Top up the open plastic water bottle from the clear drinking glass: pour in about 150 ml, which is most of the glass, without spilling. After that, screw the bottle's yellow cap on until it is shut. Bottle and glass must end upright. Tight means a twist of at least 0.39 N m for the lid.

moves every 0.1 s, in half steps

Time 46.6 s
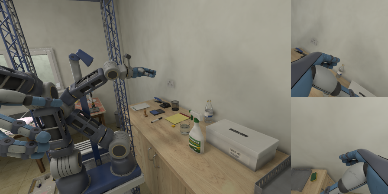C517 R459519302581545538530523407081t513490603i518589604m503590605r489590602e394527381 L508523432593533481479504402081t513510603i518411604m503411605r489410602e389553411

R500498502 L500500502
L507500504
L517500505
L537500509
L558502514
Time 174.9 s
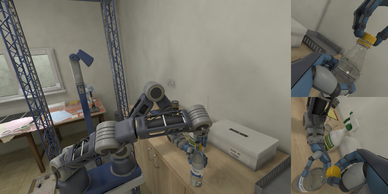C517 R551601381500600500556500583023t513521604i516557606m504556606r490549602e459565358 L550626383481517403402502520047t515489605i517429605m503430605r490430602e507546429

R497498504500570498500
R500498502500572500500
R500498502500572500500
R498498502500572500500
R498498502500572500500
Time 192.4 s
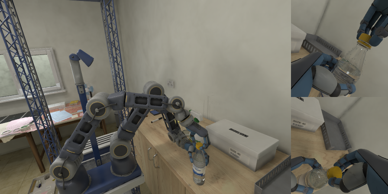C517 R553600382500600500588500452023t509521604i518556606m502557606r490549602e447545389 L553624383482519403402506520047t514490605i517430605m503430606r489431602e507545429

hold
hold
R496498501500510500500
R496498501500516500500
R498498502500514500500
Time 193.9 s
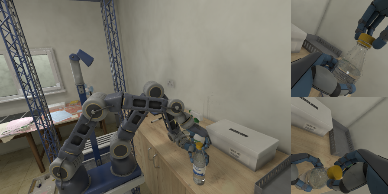C517 R552601382500600500597500475034t511515604i518562606m502563606r490555602e445544383 L553624383483519403402506519047t515490605i517430605m503430606r489431602e506545429

R498496502500480500500t501495500i499508499m501505499r500510500
R498496502500494500500t501500500i500501500m501500500r500508500 L498496502500502500500
Ri500498500
Ri500497500
hold
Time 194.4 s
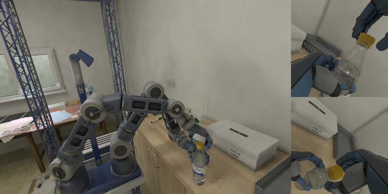C517 R552601382500600500599500484044t512511604i518568605m503568605r489567602e445544381 L553624383482519403402506520047t515490605i517430605m503430606r489431602e506545429

R498490500
R496480499
R493466496498500498500
R486456487499500494500 L495496503
R471456470496502487500 L494492509t502459486
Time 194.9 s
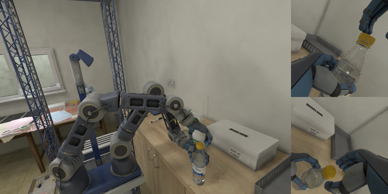C517 R551594380502600500599498484044t512511604i517567605m503568605r489567602e443543381 L553624383482519403402506520047t515490605i517430605m503430606r489431602e506545429

R455464450494504478500 L491488515
R442474433493504472500 L485480526
R432484419492506468500 L478472539
R427488414490506466500 L473464554
R430488419490506467500 L471460566
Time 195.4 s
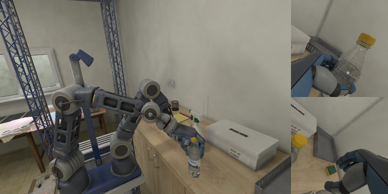C517 R536588361528596492594471480044t512511604i517567605m503568605r489567602e420531379 L549619392482519403402506519047t515490605i517430605m503430606r489431602e500541432

R443492436493506474500 L471462564
R458494453494504480500 L474466558
R467494459495502483500 L479468557
R474494468496502487500 L478464571500496500500
R478496475498502491500 L475460585500492500500
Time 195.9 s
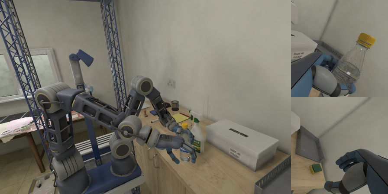C517 R526586347545588485585452479044t512511604i517567605m503568605r489567602e409529378 L542610409483519403402506518047t515490605i517430605m503430606r489431602e490537435

R486496489499500494500 L475458595500488500500
L479460598500482500500
L485460597498476500500
L491464598498474500500
L497466599500472498500
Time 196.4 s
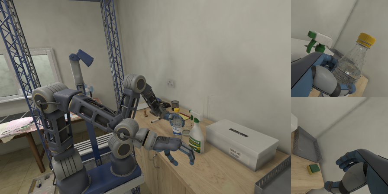C517 R524586345548587485584450479044t512511604i517567605m503568605r489567602e407529377 L538600435501519402400506500047t515490605i517430605m503430606r489431602e482534439

L503470600500470498500
L511474598500468500500
L518476597500468500500
L526480595500468500500
L532484594498468500500
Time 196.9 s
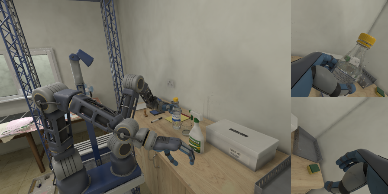C517 R524586345548587485584450479044t512511604i517567605m503568605r489567602e407529377 L544593463530519407405506470047t515490605i517430605m503430606r489431602e480535444

L539488589498468500500
L546492587500468500500e512512523
L553496584500468500500
L560500579500468500500
L565504574500468500500
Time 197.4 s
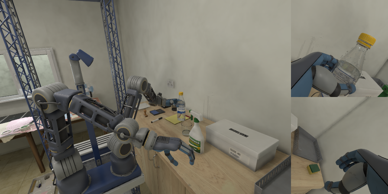C517 R524586345548587485584450479044t512511604i517567605m503568605r489567602e407528377 L558592487556519420418506444047t515490605i517430605m503430606r489431602e485539450

L570508569500466498500
L573512563500466498500
L576516560500468500500
L579520554500468500500
L582522549500468500500
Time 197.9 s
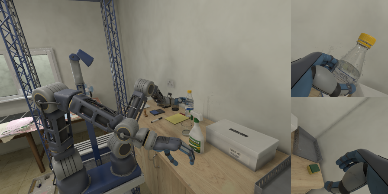C517 R524586345548587485584450479044t512511604i517567605m503568605r489567602e407528377 L580596505578519440438507421047t515490605i517430605m503430606r489431602e496546454

L585526545500468500500
L585530543500468500500
L584536539500468500500
L585540535500470500500
L584546531500476500500
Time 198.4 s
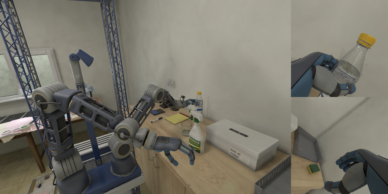C517 R524586345548587485584450479044t512511604i517567605m503568605r489567602e407528377 L603606518592519465464506407047t515490605i517430605m503430606r489431602e510558455

L580550526500480500500
L573552525500486500500
L564552519500490500500
L548548516
L537542511
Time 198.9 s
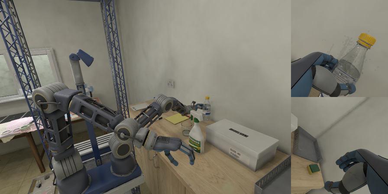C517 R525586345548587485584450479044t512511604i517567605m503568605r489567602e407528377 L622620524595519476475506403047t515490605i517430605m503430606r489431602e523577458

L523530509
L511520504
L504508503
L500502502
hold
